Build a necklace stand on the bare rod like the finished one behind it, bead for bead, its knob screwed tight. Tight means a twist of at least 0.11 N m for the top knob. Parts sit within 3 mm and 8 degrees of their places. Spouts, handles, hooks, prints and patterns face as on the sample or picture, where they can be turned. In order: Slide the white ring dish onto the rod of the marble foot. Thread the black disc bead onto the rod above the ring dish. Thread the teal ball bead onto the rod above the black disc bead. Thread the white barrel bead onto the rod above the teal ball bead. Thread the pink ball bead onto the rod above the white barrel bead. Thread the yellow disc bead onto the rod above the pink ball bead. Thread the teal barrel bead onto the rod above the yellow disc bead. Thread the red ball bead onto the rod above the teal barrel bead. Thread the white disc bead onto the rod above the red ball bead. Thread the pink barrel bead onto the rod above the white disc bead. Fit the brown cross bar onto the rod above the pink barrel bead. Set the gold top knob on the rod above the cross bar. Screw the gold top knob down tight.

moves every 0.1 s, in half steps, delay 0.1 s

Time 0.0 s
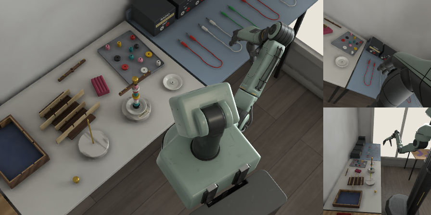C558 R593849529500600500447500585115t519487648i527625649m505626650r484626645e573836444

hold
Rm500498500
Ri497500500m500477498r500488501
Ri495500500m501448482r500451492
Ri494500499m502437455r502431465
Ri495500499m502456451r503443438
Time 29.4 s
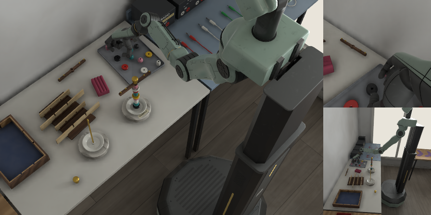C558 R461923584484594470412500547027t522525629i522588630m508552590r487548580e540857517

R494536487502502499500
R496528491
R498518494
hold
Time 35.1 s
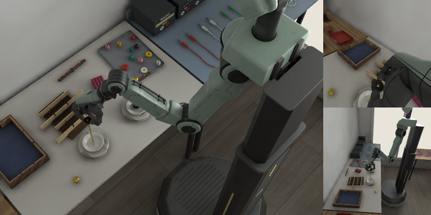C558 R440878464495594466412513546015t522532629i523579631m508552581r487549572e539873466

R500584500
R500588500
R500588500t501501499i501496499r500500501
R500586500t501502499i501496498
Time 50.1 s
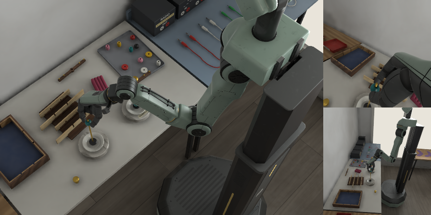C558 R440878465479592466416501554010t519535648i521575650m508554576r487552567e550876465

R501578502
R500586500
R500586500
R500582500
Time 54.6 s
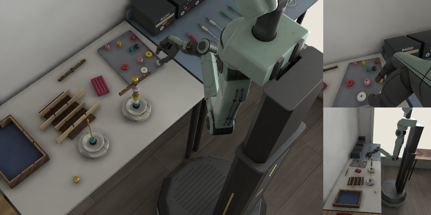C558 R513907570434573482474500597021t519529649i520584650m508553589r487549579e570878465

R523554527501508502500
R501542513
R494524502
R496506500499502498500
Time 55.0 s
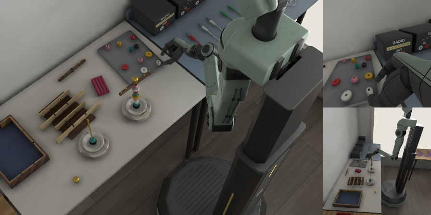C558 R517918575432572485479499598021t519529649i520584650m508553589r487549579e570878469

hold
R500500500
R499502498t500501500
R488512497i499501500
R476522495502500499500t500504500i500497500m500500499r500500499
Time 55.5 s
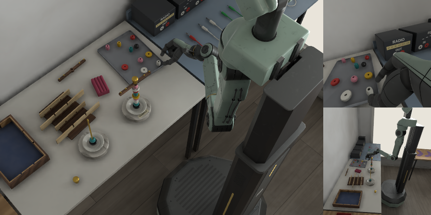C558 R517918575432572486480500598021t519529649i520584650m508553589r487549579e570878468

R474524496t500501500i500500501m499500500r500500501
R479522496r500500501
R488514497t500504499i500496499r500499500
Rt500501500i500497499
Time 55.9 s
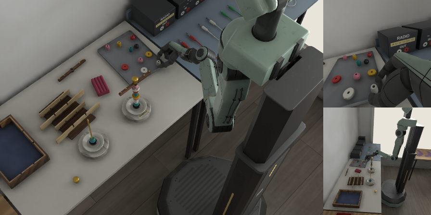C558 R511923574432572486479500598019t519531649i520584651m508553589r487549580e569878468

Rt500502500i500495499r500500499
Rt501505499i501493499m500500497r500501497
Rt500499500i500501500m500500501r500500501
Ri500500501
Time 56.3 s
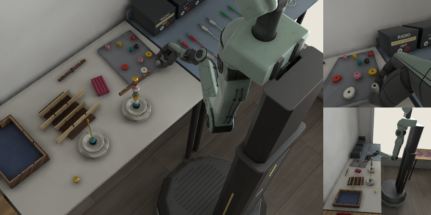C558 R511924574432572486480499598012t520534648i521578649m508552588r487548578e569878468

Ri500499501m500500502r500500502
hold
Ri500495500
Ri500495500
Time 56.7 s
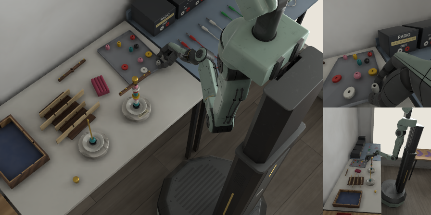C558 R511924574432572486480499598014t519532648i521577650m508552590r487548580e569878468

Ri500495500
Ri501494500
Ri501495500
Ri501494500
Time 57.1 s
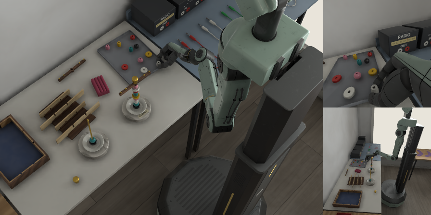C558 R511924574432572486480499598011t519532648i521571650m508552590r487548580e569878468

Ri500494500
Rt500502500i500498499
Rt501507499i501496498m500500498r500500498
Rt501511498i501492497m500500496r500500496
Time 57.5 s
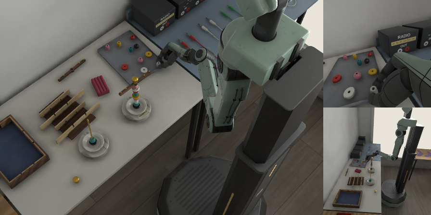C558 R511924574432572486480499598010t519531649i522567651m508552590r487548580e569878468

R500496500t501511498i502491497
R497480497t501511498i502489497m500500496r500500496
R492460492i502489496m500500496r500500497
R483440481m500500496r500500497
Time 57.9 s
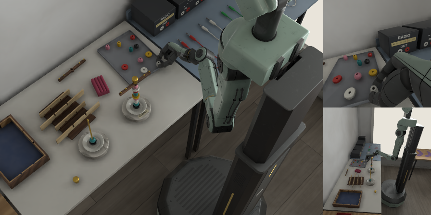C558 R511922574432572486480500598007t519533648i522567651m508552585r487548575e569878467

R473426468m500500496r500501497
R461422456498502501500
R454422448m501500496r500501497
R450428445500500500500
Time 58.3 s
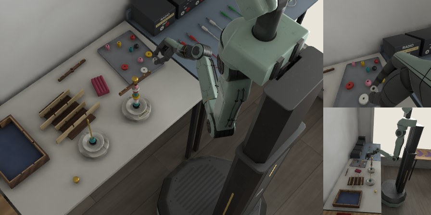C558 R505907567432572487481500598008t519533649i522566650m508553580r487549571e570878462

R447430444m500501497r500501497
R447430442
R448430442
R448434442498498501500i501490497r500501499
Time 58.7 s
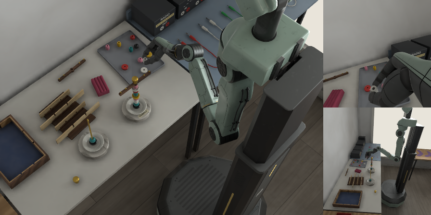C558 R494891554433573488481499598008t519533649i522566650m508553576r487550568e573878456

R446436441
R443438440500496500500
R442444436
R442450431498496501500
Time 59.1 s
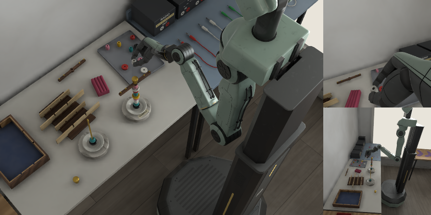C558 R482876540433573487480500598008t519533649i522567651m508554576r487551567e574878457

R440456428498494501500
R439462424500494500500
R441468423
R445474419498496501500
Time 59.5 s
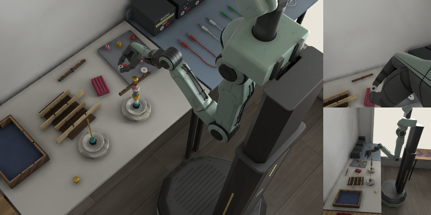C558 R468865522434573485478499597008t519533649i522567651m508554576r487551567e571878462

R449480418
R453486418
R457492416499498503500
R461494415
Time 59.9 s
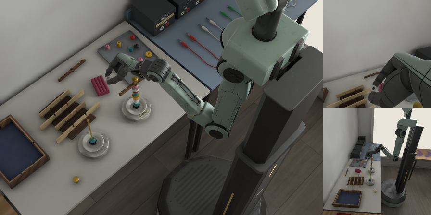C558 R458862505434573484477500597008t519533649i522567651m508554576r487551567e568878463

R464494413498500501500
R463494409498502501500
R461496406
R460500408500500500500
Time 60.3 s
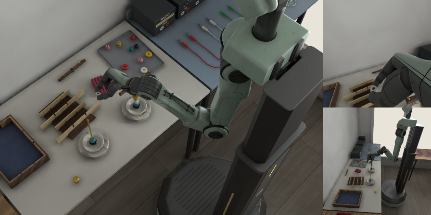C558 R450860486432572485478500598008t519533649i522567651m508554576r487551567e564878463

R463506414500502500500
R471516432
R482526460498500501500
R493524483
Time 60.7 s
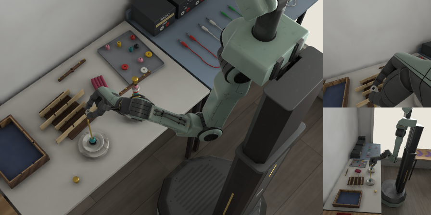C558 R442862467432572487480499598008t519533649i522567651m508554576r487551567e556877460

R498510496
hold
hold
R501504506
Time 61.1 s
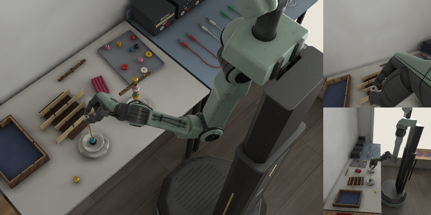C558 R441865465432572486480500598008t519533649i522567651m508554576r487551567e557877459

R501504513
R500504511
R499504503
R499506498
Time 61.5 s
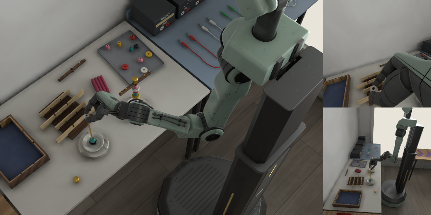C558 R441865466432572486480500598008t519533649i522567651m508554576r487551567e558877460

R500508500
R500510500t503511497
R500512500
R500526500
